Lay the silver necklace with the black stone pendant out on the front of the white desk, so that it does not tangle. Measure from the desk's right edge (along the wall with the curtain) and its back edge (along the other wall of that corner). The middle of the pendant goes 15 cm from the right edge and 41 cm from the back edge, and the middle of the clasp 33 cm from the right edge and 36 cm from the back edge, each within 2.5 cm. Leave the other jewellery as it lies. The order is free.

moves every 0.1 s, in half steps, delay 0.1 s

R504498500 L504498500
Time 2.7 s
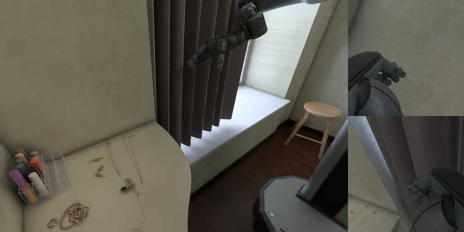C532 R527547421453565440423503564114t518487647i525624648m505625649r485625645l467623622e598498515 L558502270413535535548543577114t518513647i525376648m505376649r485375645l467377622e663564296

hold
hold
R502496500
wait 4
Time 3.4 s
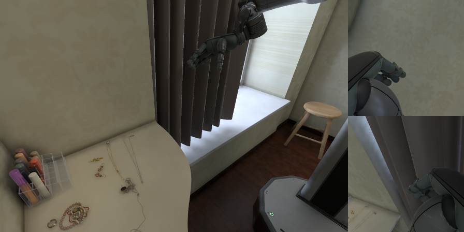C532 R527547421453565440423503564114t518487647i525624648m505625649r485625645l467623622e598497515 L558502270413535535548543577114t518513647i525376648m505376649r485375645l467377622e663564296

hold
hold
hold
hold
hold
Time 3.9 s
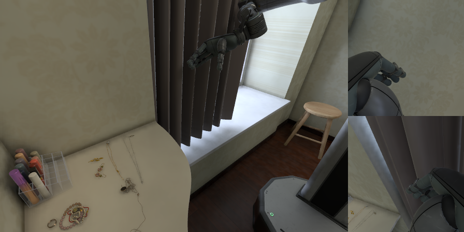C532 R527547421453565440423503564114t518487647i525624648m505625649r485625645l467623622e598497515 L558502270413535535548543577114t518513647i525376648m505376649r485375645l467377622e663564296

hold
hold
hold
hold
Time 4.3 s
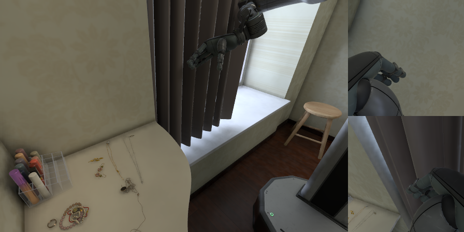C532 R527547421453565440423503564114t518487647i525624648m505625649r485625645l467623622e598497515 L558502270413535535548543577114t518513647i525376648m505376649r485375645l467377622e663564296

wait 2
R504498500
R504506500e502514500 L504508500e498508500
R504522500e500530500 L504522500e498524500
R502540500e502550500 L504542500e500542502
R502556500e508572499 L502556500e502552506
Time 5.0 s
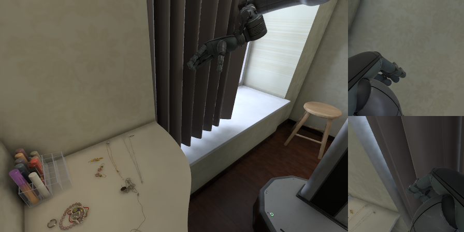C532 R527549421453565440423503564114t518487647i525624648m505625649r485625645l467623622e598500515 L559504270413535535548543576114t518513647i525376648m505376649r485375645l467377622e663565296

R502558500e510576499 L502560500e502554506
R504554500e508568499 L504554500e502552504
R504546500e500552500 L504546500e498548500
R504546500e500550500 L504546498e498548500
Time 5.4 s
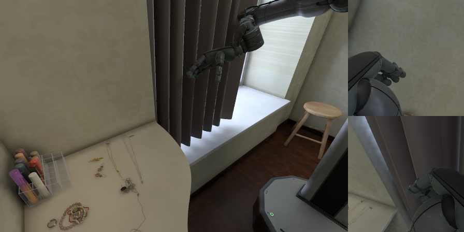C532 R527560421453565440423503564114t518487647i525624648m505625649r485625645l467623622e600512515 L558515270413535535548543577114t518513647i525376648m505376649r485375645l467377622e664575297

R504540500e494540500 L504540498e496546496
R502528500e486516501 L502528498e491538493
Re486502501
L504502500
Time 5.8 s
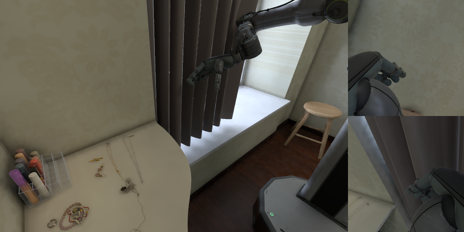C532 R527567421453565440423503564114t518487647i525624648m505625649r485625645l467623622e598518515 L558522270413535535548543577114t518513647i525376648m505376649r485375645l467377622e663584296

hold
hold
hold
hold
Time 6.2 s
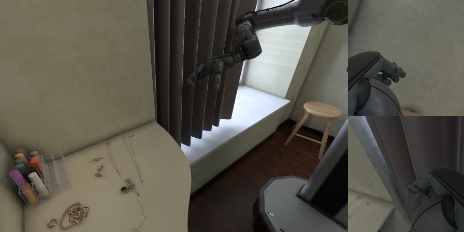C532 R527567421453565440423503564114t518487647i525624648m505625649r485625645l467623622e598518515 L559522270413535535548543577114t518513647i525376648m505376649r485375645l467377622e663584296

hold
hold
hold
hold
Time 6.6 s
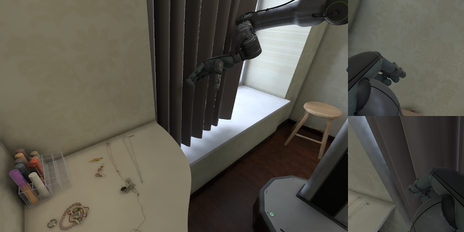C532 R527567421453565440423503564114t518487647i525624648m505625649r485625645l467623622e598518515 L558522270413535535548543577114t518513647i525376648m505376649r485375645l467377622e663584296

R504498500i499500500m500492500r500498500
Ri496500500m500469494r500477500l501491504
Ri494500500m501440471r501439483l504458506
Ri494500499m502440446r503428448l508429483
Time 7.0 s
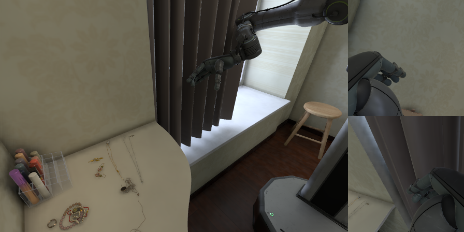C532 R527567421453565440423503564101t518487647i521624648m505589641r485595643l468608628e598518515 L558522270413535535548543577114t518513647i525376648m505376649r485375645l467377622e663584296

Rm502464453r503452438l507438453
Rm501488474r502485455l504469446
Rm501498493l501494469
Rm500499497r500501496l500501488
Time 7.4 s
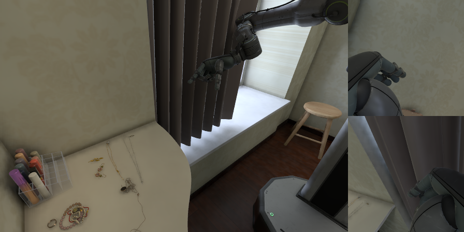C532 R527567421453565440423503564080t518487647i518619649m507552594r488548581l474546576e598518515 L558522270413535535548543577114t518513647i525376648m505376649r485375645l467377622e663584296

Rm500500495r500500498l501501495
hold
hold
hold
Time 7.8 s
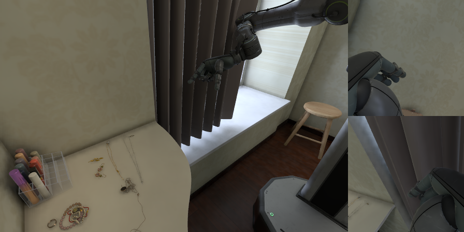C532 R527567421453565440423503564080t518487647i518619649m507552589r488548579l475547571e598518515 L558522270413535535548543577114t518513647i525376648m505376649r485375645l467377622e663584296

hold
hold
hold
hold
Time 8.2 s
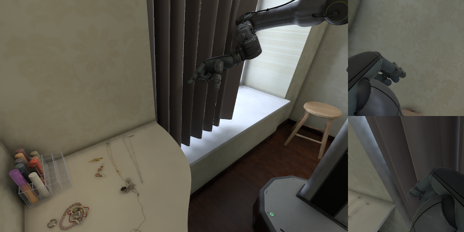C532 R527567421453565440423503564080t518487647i518619649m507552589r488548579l475547571e598518515 L558522270413535535548543577114t518513647i525376648m505376649r485375645l467377622e663584296

hold
R505510490500500504500t500506501i500499500
R509522479499500508500t500509501i500495500
R510532469499502510500t500512501i500493500
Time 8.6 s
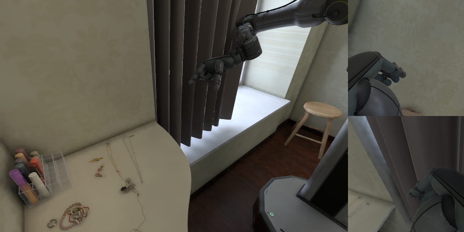C532 R528569419452564440423502564072t518493648i518613651m507552589r488548579l475547571e602527514 L558522270413535535548543577114t518513647i525376648m505376649r485375645l467377622e663584296

R509532463501502510500t500511500i500495498
R507534457503502508500t500511500i500497498
R507534451503500508500t500510500i500496499
R506534447503500508500t500509497i500494500
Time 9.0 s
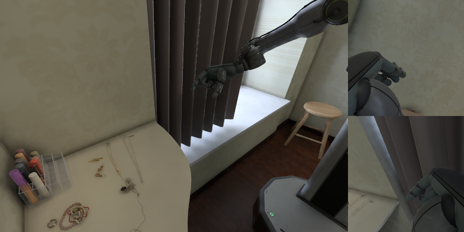C532 R528575412448562441424497565055t518507648i518608649m507552589r488548579l475547571e613557503 L558522270413535535548543577114t518513647i525376648m505376649r485375645l467377622e663584296

R502532438505500508500t500510490i500491496
R497532428509498507500t500510485i500490490
R490532418513496507500t500508485i500490485
R475532403519492509500t501506489i501491485 L502498500
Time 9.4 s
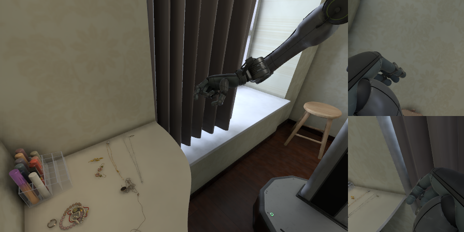C532 R528580402446562443423492564037t518519636i518595642m507552589r488548579l475547571e620576487 L559522270413535535548543577114t518513647i525376648m505376649r485375645l467377622e663584296

R460526390522486506500t501507494i501491490
R446520385528482506500t502509498i502491496
R436512386530478504500t501510499i501490499
R426506391532476504500i501495500
